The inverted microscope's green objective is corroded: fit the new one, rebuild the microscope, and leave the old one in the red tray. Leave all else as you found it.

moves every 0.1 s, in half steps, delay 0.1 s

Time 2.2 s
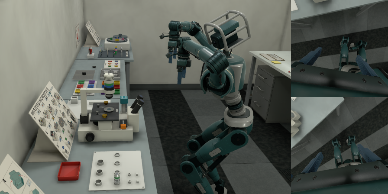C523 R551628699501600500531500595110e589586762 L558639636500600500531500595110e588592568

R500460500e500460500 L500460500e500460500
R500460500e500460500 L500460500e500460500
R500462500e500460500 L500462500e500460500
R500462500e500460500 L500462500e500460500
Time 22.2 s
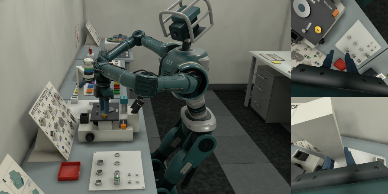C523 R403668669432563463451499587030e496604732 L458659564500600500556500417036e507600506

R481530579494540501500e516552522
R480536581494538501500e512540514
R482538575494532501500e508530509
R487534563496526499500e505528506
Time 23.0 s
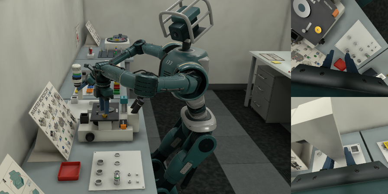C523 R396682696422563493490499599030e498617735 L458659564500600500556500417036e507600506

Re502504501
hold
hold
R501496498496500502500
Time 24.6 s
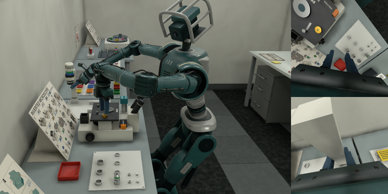C523 R382686710421561493492501600030e491619728 L458659564500600500556500417036e507600506

R504536495499500502500e496526495
R502544497502500501500e499534494
R504534495e501526496
R505518496497500500500e501516498
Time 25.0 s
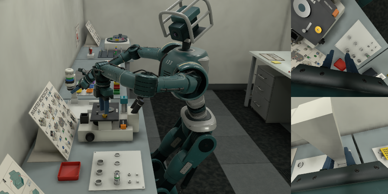C523 R382695710421561495492498600030e490625726 L458659564500600500556500417036e507600506

R505506496e503508502
Re503500502
hold
hold
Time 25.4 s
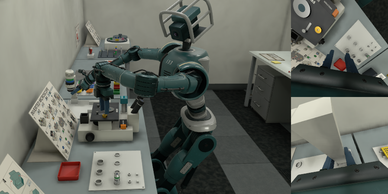C523 R382695710421561495492498600030e490626726 L458659564500600500556500417036e507600506

R502508497500500500520
hold
hold
hold
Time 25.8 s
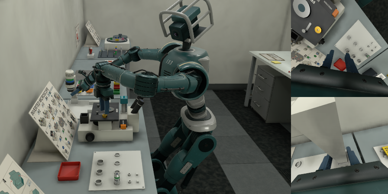C523 R382696709421561495492498600050e490627726 L458659564500600500556500417036e507600506

R506496502
R519486502
R536472500
R556458496498502496500e548472550
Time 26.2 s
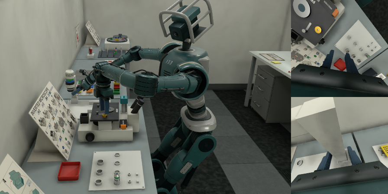C523 R386693709421561495492498600050e495626731 L458659564500600500556500417036e507600506

R569452483495506491486e546460546
R570458458489512479500
R569468434482518468500
R569476422481522462500
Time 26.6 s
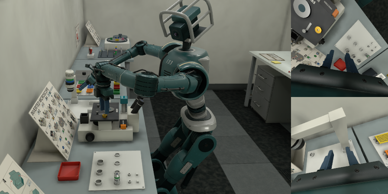C523 R402684701430571496501507600036e501618738 L458659564500600500556500417036e507600506

R568478419481524462500
R567476418484524462500
R568476416485526461500e471474475 L500502503500504500500
R569476414485528461500e468472470 L499506512500518500500
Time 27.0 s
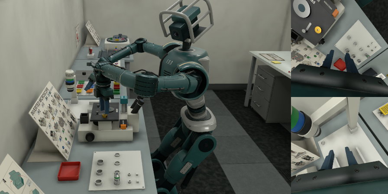C523 R419678681455589497526516595036e497613734 L458659565500600500553500415036e507599506

R569474417487530462500e464472462 L496512525500534500500
R568474419489530461500 L495516536500552500500
R567474418494530462500 L497518543502564501500e473508525
R567476413494530465500 L496520548502568501500e472502529
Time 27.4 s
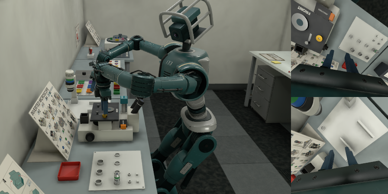C523 R432672666478597499548512587036e490607725 L457662572500600500521500402036e502601510

R565480413496532469500 L494522546502568501500e472508529
R562486411495534474500 L493522548500568500500e470510535
R556492409498534480500 L494522546500568500500
R547502413498532486500 L497522546502566501500
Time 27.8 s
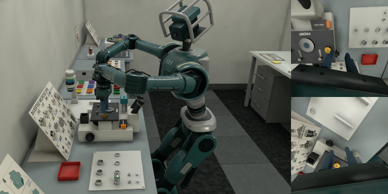C523 R445669647497600500570502572036e481605713 L456667582501600500469500405036e495603518

R540506419499530492500 L497518543502562501500
R527508440498522496500 L497516533500550500500
R518508461498514499500 L496510522502532501500
R508504481 L499504512502516501500
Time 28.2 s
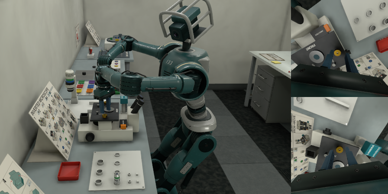C523 R452671633501600500581499558036e477605703 L456671590500600500436501423036e491607523

hold
L500500500
hold
R500506500 L497506500
R500520503 L494522505e493500512
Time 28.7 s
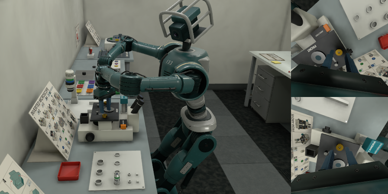C523 R452671633500600500581500558036e477605703 L456671591500600501435501424036e491607524

R500534503 L491536508e491508515
R499538504 L494540505
R500534503e498508499 L499536502
L500520500
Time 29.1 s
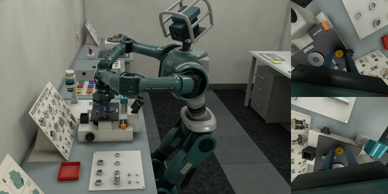C523 R452678633501600500581500558036e476608703 L454678592500600501435501424036e490610526

R500504500
hold
R500500500500500500480 L500500500500500500480
hold
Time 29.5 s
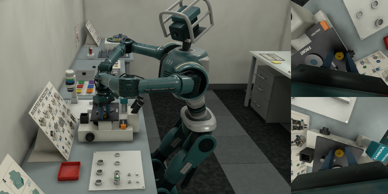C523 R452679633500600500581500558032e476608703 L454680592500600501435501424032e490610526

hold
hold
hold
hold
R502500501502456501500 L498500499497456500500
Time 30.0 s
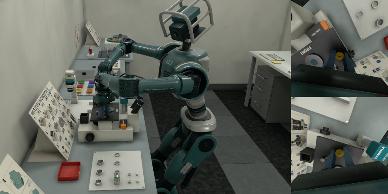C523 R452679633500600500581500558025e476608703 L455680592500600501435501424024e490610526

R502500501502412501500 L498500499497412500500
R502500501502396501500 L498500499500396500500
R502500501502396501500e502502501 L498500499500394500500e499492502
R502500501502396501500 L500500500498396499500
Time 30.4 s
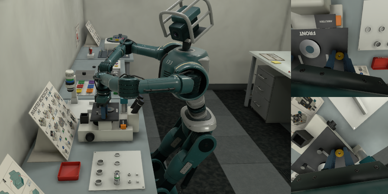C523 R452679633500600500524500597025e476609703 L454680592500600501501501400024e490610526

R502500501503394500500 L500500500498396499500
R502500501503392500500e500500500 L500500500498394499500
R502500501503394500500 L500500500498396499500
R502500501503396500500 L500500500498396499500e498490506
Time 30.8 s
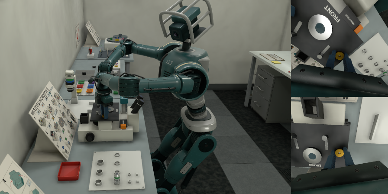C523 R452679633500600500447500585025e476610703 L455680592500600501572501430024e490609525

R502500501502394501500 L500500500498396499500
R502500501502394501500 L499500502498394499500
R502500501503394502500e500498500 L499500502497396498500
R502500501503394502500 L499500502498396499500
